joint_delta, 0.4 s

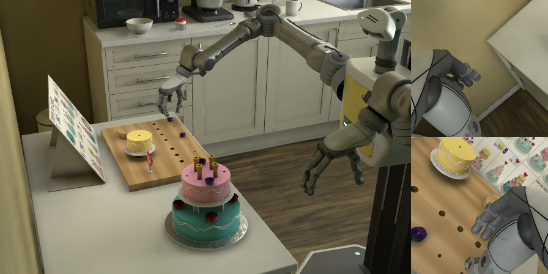R joints 90 91 -104 102 97 -31 10, 653 -488 108, 0 1 -100, 95 31 1, 35, tips 14 25 134, 26 76 136, 6 76 135, -11 43 71. L joints 83 119 -64 103 -71 69 -172, 463 499 344, 1 0 -100, -100 0 -1, 104, tips 9 10 133, 25 -112 135, 6 -113 135, -11 -113 131. Torso joints 582. Base. Camera 956 1390 947, -20 -87 -45, -97 23 -1

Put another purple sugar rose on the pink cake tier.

R426494549381655486283501t500500500m500500500r500500500 B500500500
